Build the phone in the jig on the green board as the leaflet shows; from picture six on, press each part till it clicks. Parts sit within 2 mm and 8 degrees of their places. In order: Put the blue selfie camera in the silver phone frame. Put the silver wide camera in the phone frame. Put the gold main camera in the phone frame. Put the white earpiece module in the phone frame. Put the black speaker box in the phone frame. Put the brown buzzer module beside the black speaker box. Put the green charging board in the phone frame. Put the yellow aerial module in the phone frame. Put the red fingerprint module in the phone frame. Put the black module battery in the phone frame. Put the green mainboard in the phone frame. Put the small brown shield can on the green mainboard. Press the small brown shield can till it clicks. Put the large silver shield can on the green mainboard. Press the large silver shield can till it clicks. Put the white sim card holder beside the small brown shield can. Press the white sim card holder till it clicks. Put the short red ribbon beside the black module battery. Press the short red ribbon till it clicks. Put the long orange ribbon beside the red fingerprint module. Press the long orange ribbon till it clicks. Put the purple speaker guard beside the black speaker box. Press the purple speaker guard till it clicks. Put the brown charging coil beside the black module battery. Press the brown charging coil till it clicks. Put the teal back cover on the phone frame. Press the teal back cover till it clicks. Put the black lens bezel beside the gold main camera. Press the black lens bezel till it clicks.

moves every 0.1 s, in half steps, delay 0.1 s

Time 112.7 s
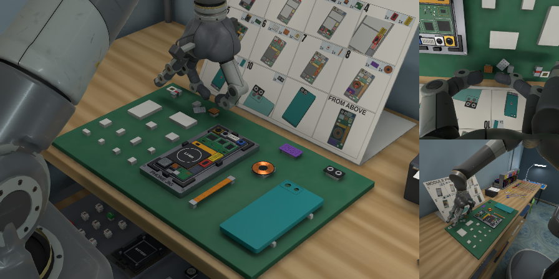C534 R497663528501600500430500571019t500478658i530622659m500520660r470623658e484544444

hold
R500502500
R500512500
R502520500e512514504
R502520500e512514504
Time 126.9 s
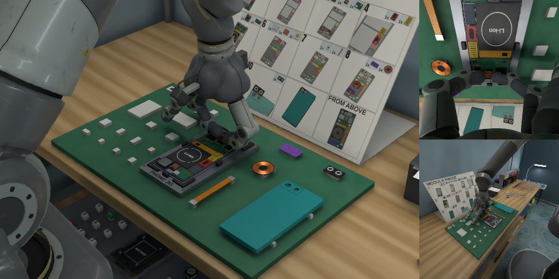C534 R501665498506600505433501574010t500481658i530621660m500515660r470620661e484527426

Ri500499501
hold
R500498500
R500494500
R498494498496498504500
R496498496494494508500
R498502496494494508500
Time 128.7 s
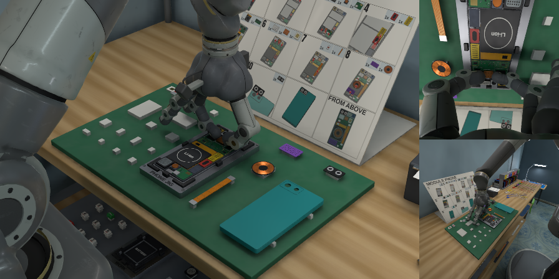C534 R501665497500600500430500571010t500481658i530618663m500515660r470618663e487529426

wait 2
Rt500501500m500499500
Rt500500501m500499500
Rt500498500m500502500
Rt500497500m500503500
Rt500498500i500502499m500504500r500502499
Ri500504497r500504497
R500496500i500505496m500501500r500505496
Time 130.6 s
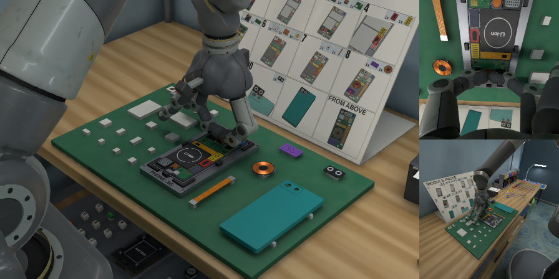C534 R501664498500600500430500571000t500488659i530622659m500509661r470622660e487529425

R500504500t500501498i500500499m500497498r500501499
R502508500i500499500r500500499
R502508500t500501499r500501499
R500510500i500502498r500501499
R500512500
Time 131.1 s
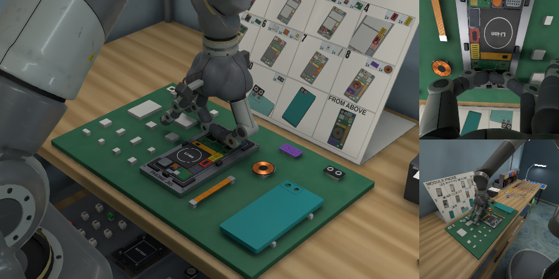C534 R501665497500600500430500571000t500488657i530617664m500508659r470618663e487529426

R500512500
hold
hold
R500514498
R500516498
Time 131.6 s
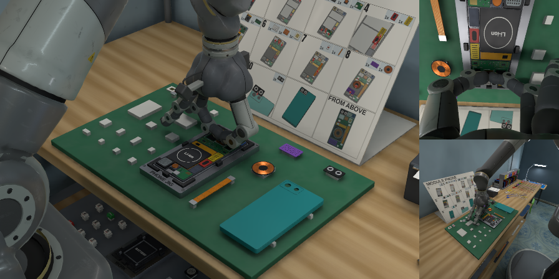C534 R501665498500600500430500571000t500488657i530616664m500507659r470618663e487530426

R500516500
R500518500
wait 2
R500506500i500503497r500505496
R500494500t500499502m500501502
R500482502t500497501m500505501r500505496
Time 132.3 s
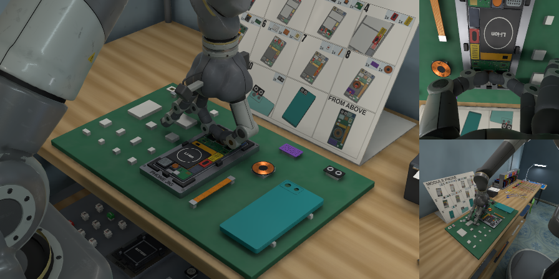C534 R501665498500600500430500571000t500488657i530615665m500508659r470619662e487530426

R498476508500498502500t500496500i500505496m500506500r500504496
R492480524500484502500t500488500m500513500r500503497
R487488542500470500500
R481496556500458500500i500505496
R479498566500450500500i500505496
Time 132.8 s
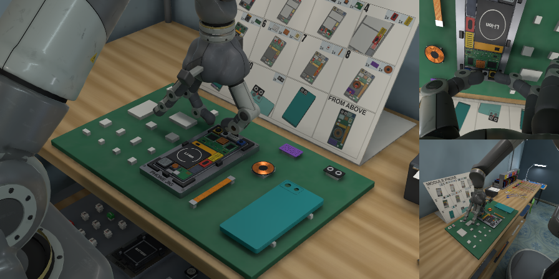C534 R499661504500600500419500559020t500477658i530617664m500521660r470624657e487530427

R479500572502448502500i500505496
R477500576502448502500i500505495
R477500570500450500500i500504496
R479502564500450500500i500504496
R483506556502452500500i500503497
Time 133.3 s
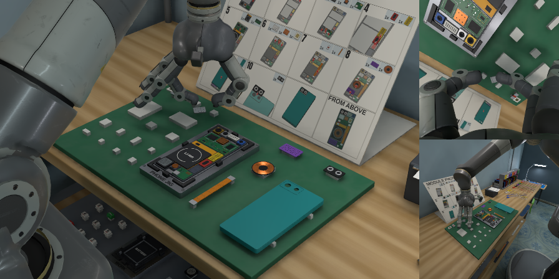C534 R492661524499600499401499514024t500475658i530620661m500522660r470624657e488541438

R487510548502460502500
R490514532502474500500
R494518518502488500500i500503497
R496512508502496500500i500503497
R500504502i500506495
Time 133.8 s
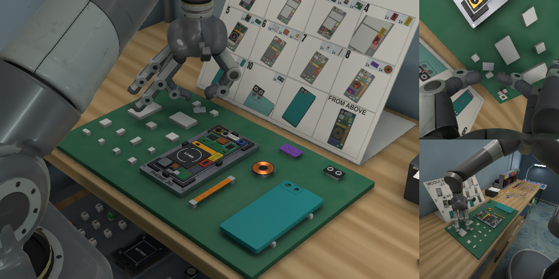C534 R489664533498600499401498487024t500475658i530618663m500522660r470624657e487550445

R502500500500500500500i500507494
Ri500507493
Ri500503497
Ri500502498
R500512500
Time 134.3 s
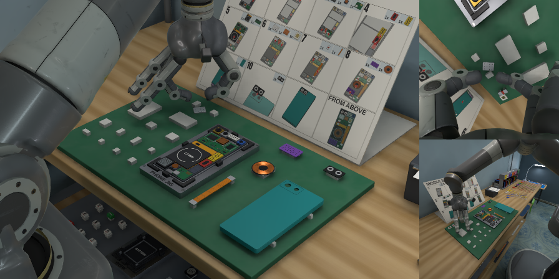C534 R490664534498600499401498487024t500475658i530622660m500522660r470624657e487551445

R502524500i500504496
R502524500
R500516500
R498510500i500503497
R500506500i500503497
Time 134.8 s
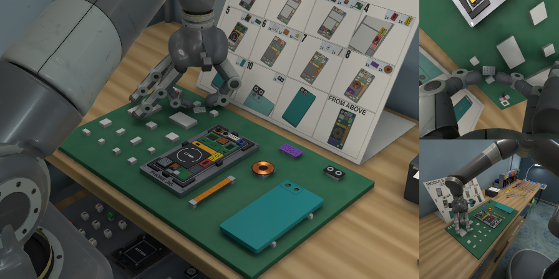C534 R490669534498600499401498487024t500475658i530622660m500522660r470624657e488553447

hold
hold
R500500500t500505500m500495500
hold
Rt500505500m500495500
Rt500504500m500495500
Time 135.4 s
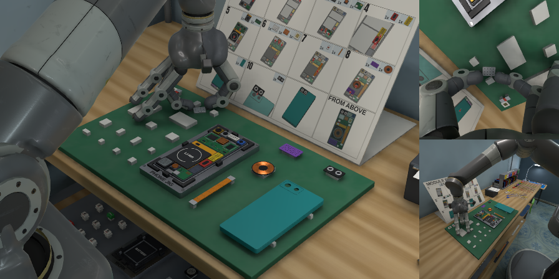C534 R490670534498600500401498487018t500478658i530621661m500519660r470624657e488554447

Rt500499499i500503497m500498499r500499501
Rt500499499i500502498r500497503
Ri500501499r500496504
Rt500501499m500498499
Rr500498501
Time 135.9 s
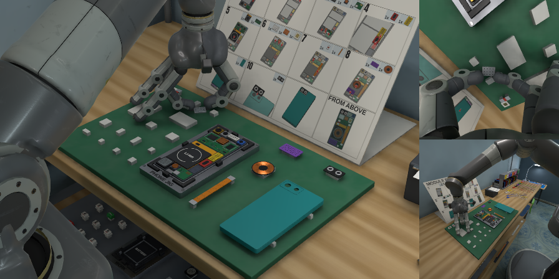C534 R490670534498600500401498487016t500478658i530619662m500518660r470623659e488554447

Ri500502498
hold
R502494498
R502484498r500501499
R502472492500506498500
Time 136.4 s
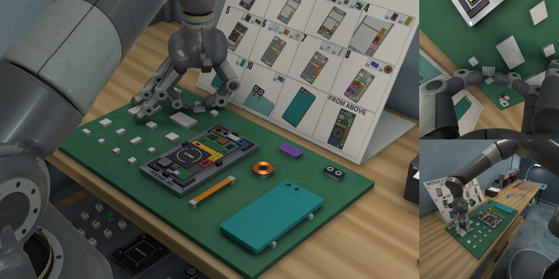C534 R490669534497600500401497487016t500478658i530617664m500518660r470619662e488554447

R504464482500518498500
R507466464500532500500
R513478448500546500500
R517490436500554500500
R517496430500556500500
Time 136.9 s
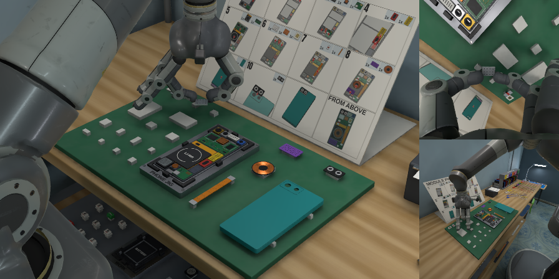C534 R492662526499600501401499510016t500478658i530617664m500518660r470616664e488544440

R517500430498556500500
R515500434498558502500
R513502442498554502500
R511504450500546500500
R509510462500532500500
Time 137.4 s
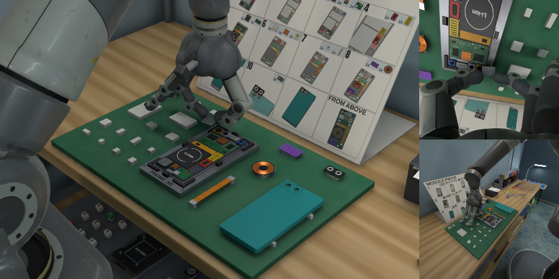C534 R496661508498600501420498560016t500478658i530617664m500518660r470616664e487532430

R506514480498514500500
R502514492498504500500
R500508498
hold
hold
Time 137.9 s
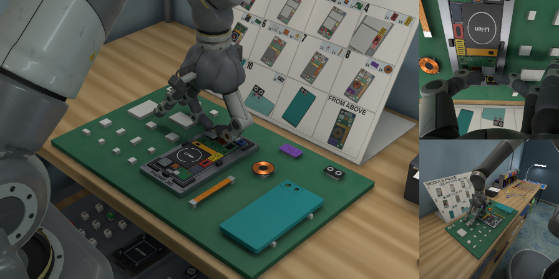C534 R497664503499600501430498571016t500478658i530617664m500518660r470616664e486530428

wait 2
R500500500
R502502500
R502504500
R500504500
hold
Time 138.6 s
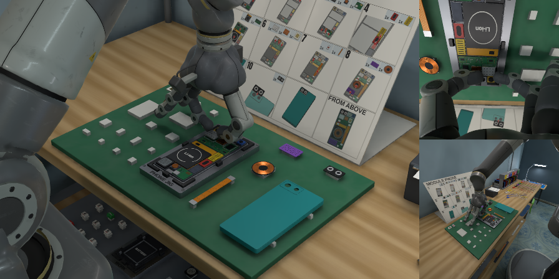C534 R498665503499600501430499571016t500478658i530617664m500518660r470616664e486531428

hold
R500500500
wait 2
Rt500501500i500502498m500499500r500502498
Rt500500501i500501500m500499500r500501500
Rt500498500m500502500
Rt500497500i500501499m500503500
Ri500499501r500500501
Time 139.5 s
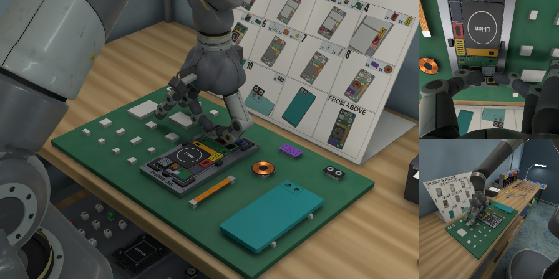C534 R497665503499600501430499571017t500478658i530616664m500518660r470616665e486531428

Ri500498502r500501500
R500498498i500499501
R498492498i500501499
R496492496t500501500i500504497m500501500r500503498
R494498494498500498500i500506495r500505496
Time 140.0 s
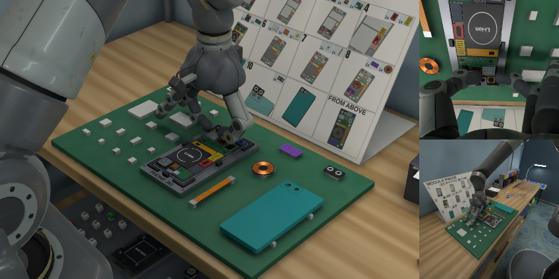C534 R497664503499600501430499571022t500475658i530616665m500520660r470617664e486530428

R496502494i500506495r500505495
R498500498i500505495r500505496
Ri500505496r500504496
Rt500504500i500506495m500495499r500505495
Rt500505500
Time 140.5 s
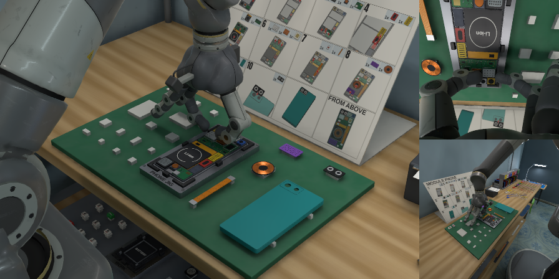C534 R497664502500600500430500571022t500476658i530619662m500521660r470620661e485530428

Rm500495500
Rt500504500m500495500
Rt500503500
Rt500503500
Rt500499500
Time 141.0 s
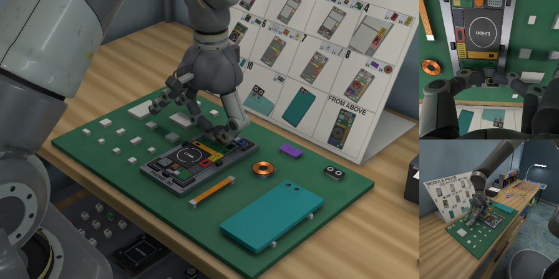C534 R496664502500600500430500571009t500482658i530625657m500514660r470620662e485530428

Rt500500499i500498501m500498500r500504497
Rt500502500i500499500m500499500r500505495
R500504500t500501500i500499501r500504497
R500508500t500501500i500498502m500499500r500500499
R500508500t500502500i500501499m500501500r500502499
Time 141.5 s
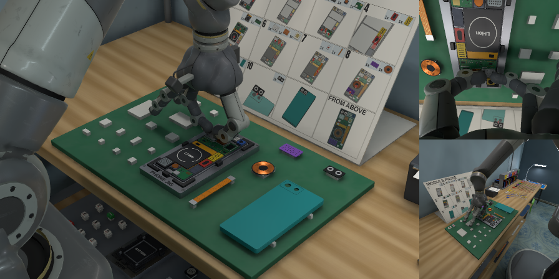C534 R496665502500600500430500571006t500483658i530624658m500512660r470623658e485530428

R500506500e506506500
R500510498e508506502
R500512500t500500501e504506504
R498514500t500500501i500498502m500499500r500497502e504508506
R498516500i500497503r500495504
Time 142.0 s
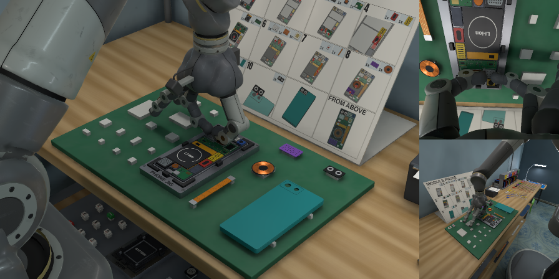C534 R497665502500600500430500571005t500485657i530624657m500513659r470625657e486531428

Rt500500501i500496504r500495504
Ri500496504r500497503
hold
hold
R500504498t500500501i500500499
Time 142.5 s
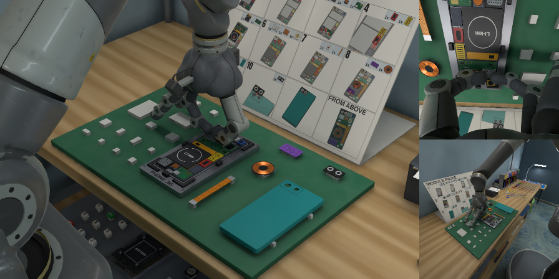C534 R496666502500600500430500571005t500484656i530620661m500512658r470619662e486531429

R500494500i500502498m500501501r500502498
R498482504t500499501i500505496m500502501r500505496
R496474510500498500500t500496501i500507493m500505501r500506495
R490478524500486500500i500508493
R483488540500472500500i500505496r500501499
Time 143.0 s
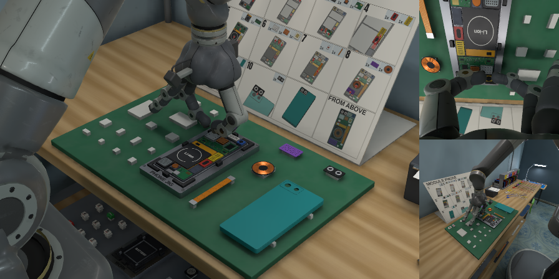C534 R496662503500600500428500570009t500482658i530620661m500515660r470624657e485530428

R477496552500458500500i500505496
R475500556500448500500i500501498
R475500558500444500500
R475500560500444500500i500502498
R473500562502444500500i500503497
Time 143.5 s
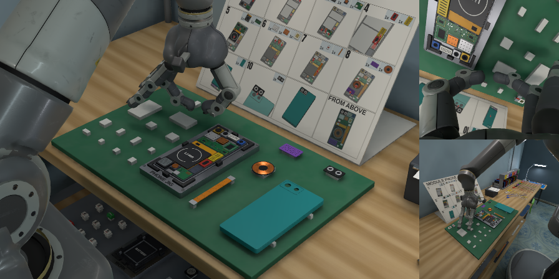C534 R489661518500600500405500531013t500480658i530621661m500517660r470625657e486536435

R473500562502444500500i500503497
R473500562500444500500i500505496
R473500564500444500500i500503497
R473502562502444500500
R475500560502444500500i500504496
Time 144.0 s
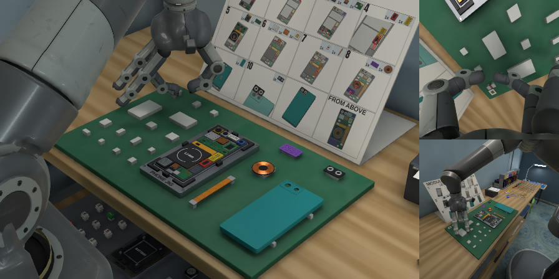C534 R482661536499600499402499478014t500480658i530621660m500517660r470625657e484548446

R477500556502444498500i500503497
R477502552502446498500i500503497
R479504548502452500500i500503497
R483506544500462500500i500503497
R486514532500476500500i500503497
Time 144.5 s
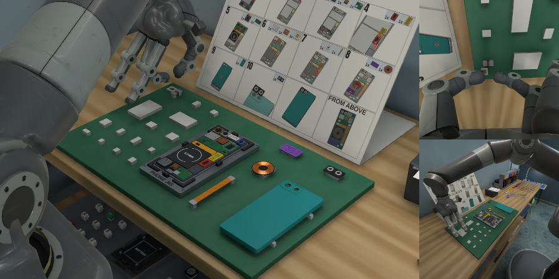C534 R476661550500600500425500434014t500480658i530618662m500517660r470625657e478560456

R490520520502488500500i500503497
R496514510i500503497
Ri500504496
hold
Ri500506495
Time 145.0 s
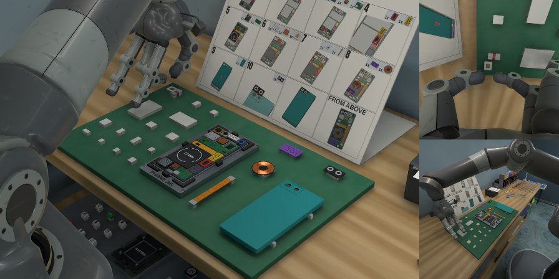C534 R474664554500600500431500428014t500480658i530615665m500517660r470625657e475567460

hold
R500512500
R500524500500502500500i500505496
R502526500i500505496
R502516500i500505496
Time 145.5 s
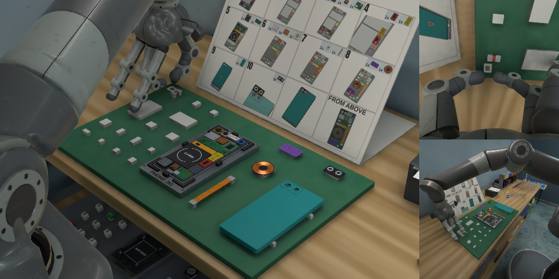C534 R474668554500600500430500429014t500480658i530620662m500517660r470625657e475568460

R500510498i500504496
R500508498i500503497
hold
R500502500i500501499
Rt500504500m500496500
